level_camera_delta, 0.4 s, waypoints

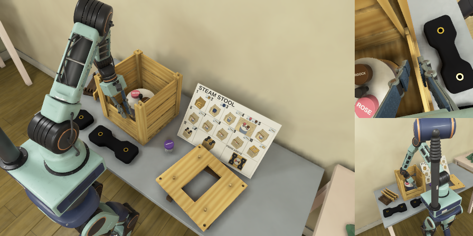R -191 965 805, 31 92 -26, -63 -1 -78, 22. Base. Camera 1116, 5 78 63, 100 -6 0

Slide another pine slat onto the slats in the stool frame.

R462372572502452505500 B500500500
